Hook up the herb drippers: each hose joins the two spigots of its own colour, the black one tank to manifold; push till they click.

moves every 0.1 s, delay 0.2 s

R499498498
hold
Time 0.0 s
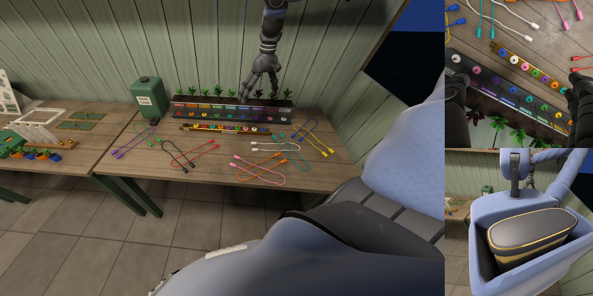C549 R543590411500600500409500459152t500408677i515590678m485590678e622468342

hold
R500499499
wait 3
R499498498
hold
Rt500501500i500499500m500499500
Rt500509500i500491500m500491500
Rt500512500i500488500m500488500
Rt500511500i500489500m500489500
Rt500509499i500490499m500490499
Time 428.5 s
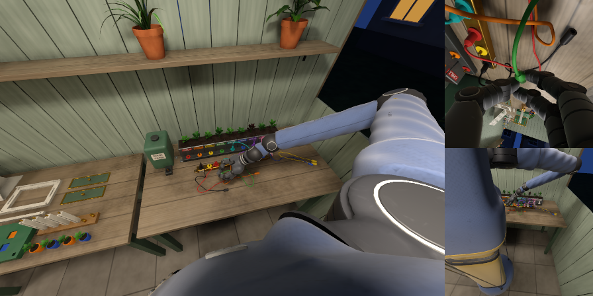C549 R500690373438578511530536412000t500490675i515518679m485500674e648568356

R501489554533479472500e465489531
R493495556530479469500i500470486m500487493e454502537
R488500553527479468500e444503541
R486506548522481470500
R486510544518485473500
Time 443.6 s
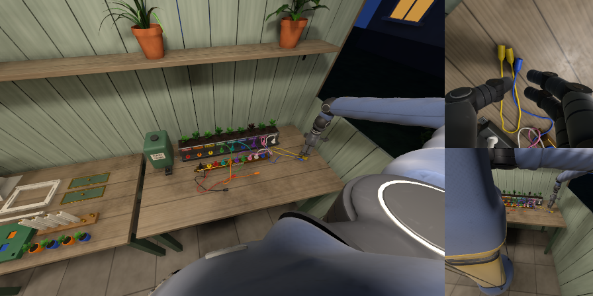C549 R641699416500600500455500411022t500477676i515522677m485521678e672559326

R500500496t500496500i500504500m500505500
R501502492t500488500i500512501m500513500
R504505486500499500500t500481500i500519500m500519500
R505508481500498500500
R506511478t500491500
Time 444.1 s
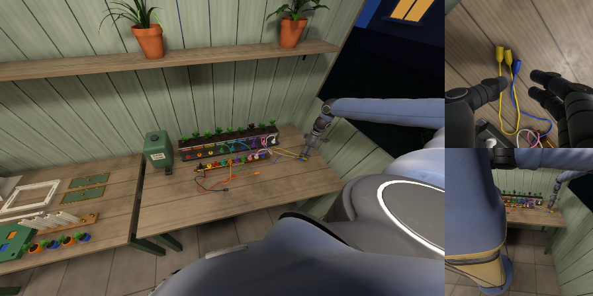C549 R642701414500600500456500410045t500465677i515533678m485533678e673559324

R507511478501499500500
R506512480500498500500i500501500
R504514483500498500500
R502517489500498500500
R501519494
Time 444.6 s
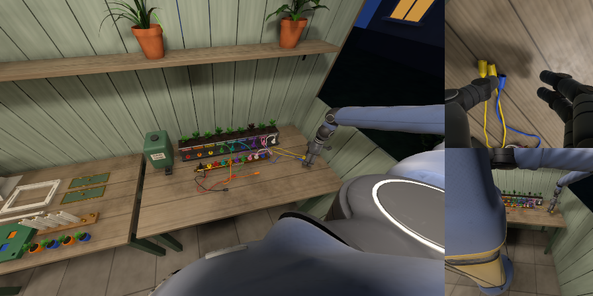C549 R645708404500600500458500409063t500456677i515542678m485542678e675559320

R500518498501499500500
R500515498501499500500
R499510498
R500505500
R502501506500500500500
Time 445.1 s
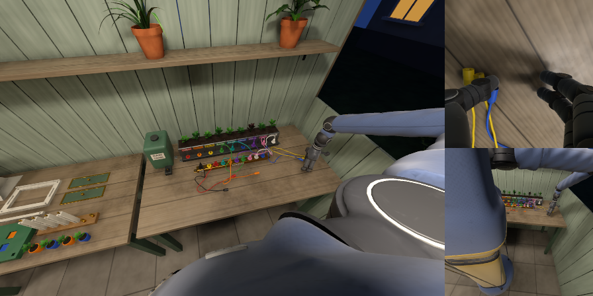C549 R646718402500600500460500408064t500456677i515542678m485542678e673561323

R505501513e492503514
R507501521e489503518
R509501525t500498500m500497500
R508500521m500496500
R505498513t500497500
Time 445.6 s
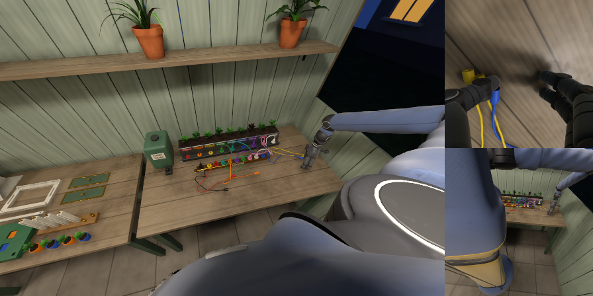C549 R649718411499600499461499408063t500458676i515542678m485545678e670562329

R501492503t500496501m500495500
R498484495
R497475492t500499500m500499500
R497470493t500501500m500501500
R497469493
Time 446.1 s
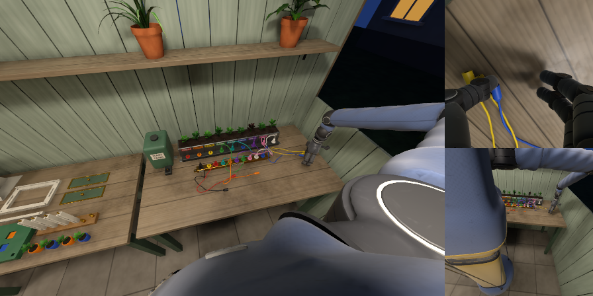C549 R649712412500600500460500408065t500454677i515542678m485541678e671561326

R497470495
R498470495
R497470495
R497470494
R497472494
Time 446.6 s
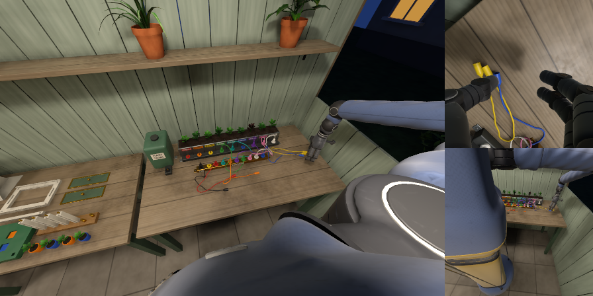C549 R648696410500600500460501408064t500456677i515542678m485542678e676557318

R498477495
R498484497
R499492498
hold
hold
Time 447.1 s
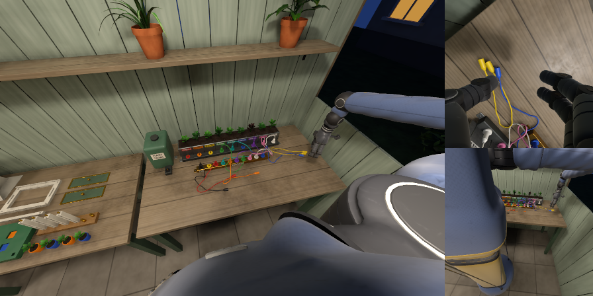C549 R648686408500600500461500408064t500456677i515542678m485542678e678556314

hold
R498497504t500504500i500496500m500496500
R497496510500502500500t500512500i500488500m500488500
R496496514500509500500t500512500
R496496515500519500500t500504499i500497500m500497499
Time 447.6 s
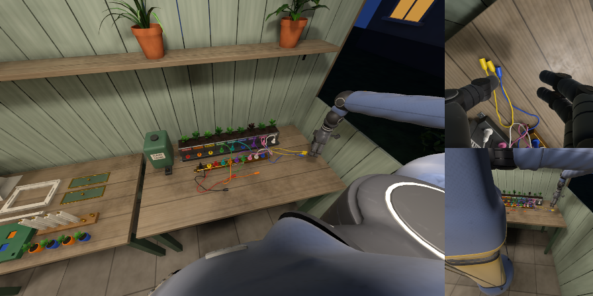C549 R647686411500600500459500409057t500459677i515539678m485538678e677556316

R496496514500531500500t500513497i500490498m500490498
R496497514501539499500t500504499i500498500m500497500
R496498514501543499500t500513497i500490498m500490498
R496499514501545500500t500498501i500501501m500502501
R496501514501545500500t500496502e490502519
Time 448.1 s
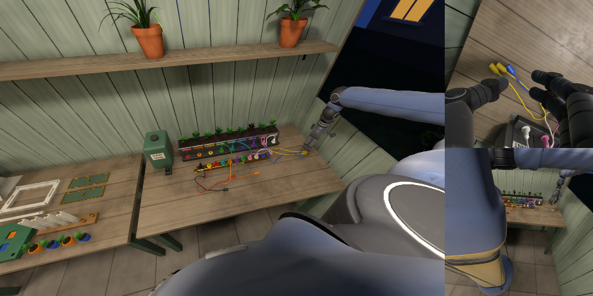C549 R646685419500600500415500448032t500473675i515528677m485527677e674557323

R497503513500545499500t500493502e489501520
R497504513500545499500e488502519
R496505513501544499500e489504517
R497506512501545500500
R497508511501545500500
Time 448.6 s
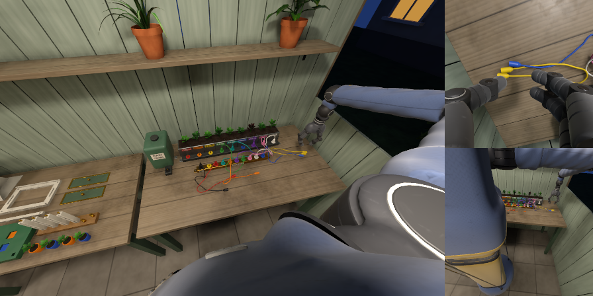C549 R644688427500600500405500531038t500469676i515529678m485530678e669558331

R497509509501545499500
R497510509501545499500
R498511508501545500500
R498511507501544500500e489507516
R497512506501537500500
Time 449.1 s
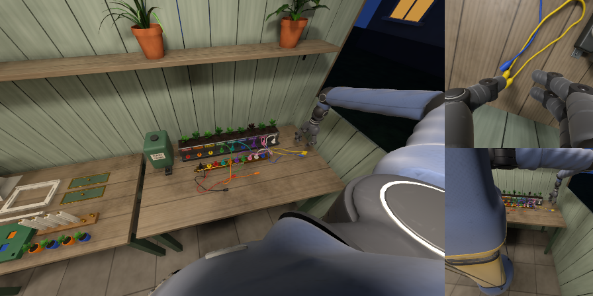C549 R643695434500600500463500593038t500469676i515529678m485530678e664561337

R498512506501527500500
R498514506500515500500
R497516507500506499500
R498514506
R499509503
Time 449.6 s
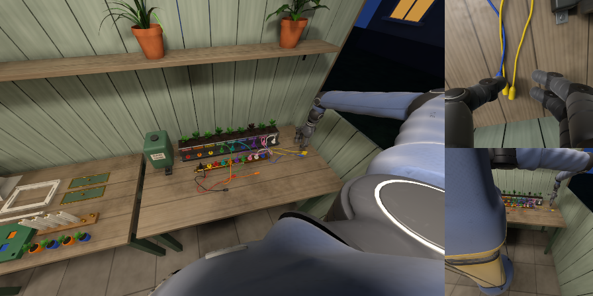C549 R642703438500600499506501600038t500469676i515529678m485530678e659565343

R499502501
hold
R499498498
hold
hold
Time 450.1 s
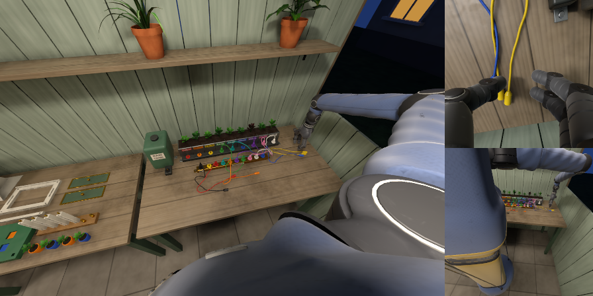C549 R641706440500600500506500600038t500469676i515529678m485530678e657567345

R500502498
R500506498
R499511497
R499516497501500501500
R499518498
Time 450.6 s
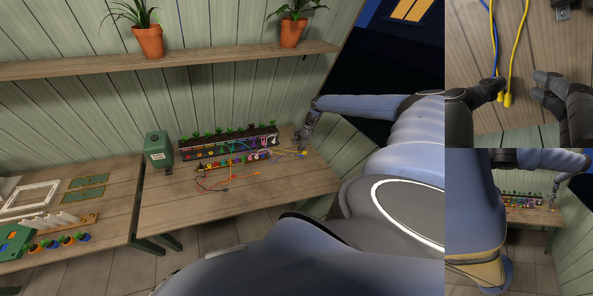C549 R642710439501600499506501600038t500469676i515529678m485530678e657568346

R500517498
R500512501
R501507503e489506511
R503502509
R506500513
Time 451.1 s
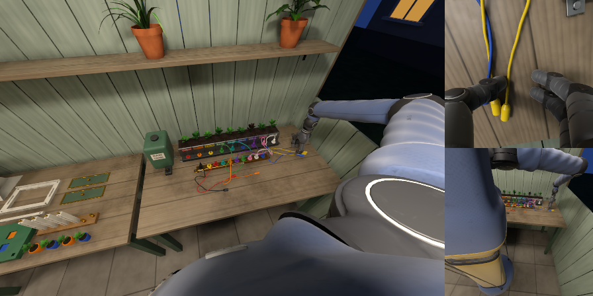C549 R642718440499600500506500600038t500468676i515528678m485529678e654571348

R508500514t500501500i500502501
R510500512
R512500508
R514500505t500502500i500503501m500502501
R512500502
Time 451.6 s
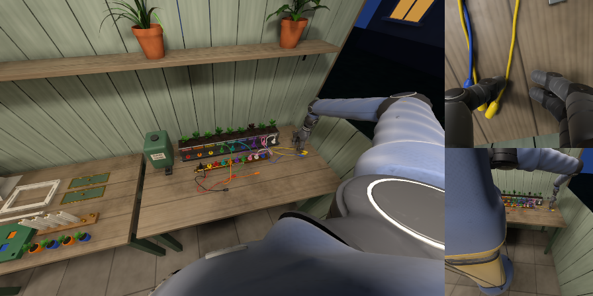C549 R647718447499600500506500600038t500468676i515528678m485529678e649573353

R508500501500500499500i500504501
Rm500503501
hold
Ri500504501
hold
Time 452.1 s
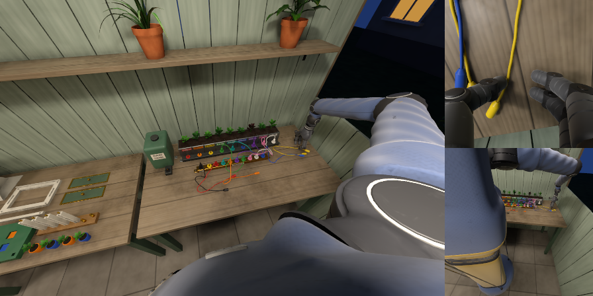C549 R650718449500600500506500600037t500470676i515529678m485529678e648574354

hold
Rm500503501
Rt500499500
Ri500504501
Rt500499501i500504502
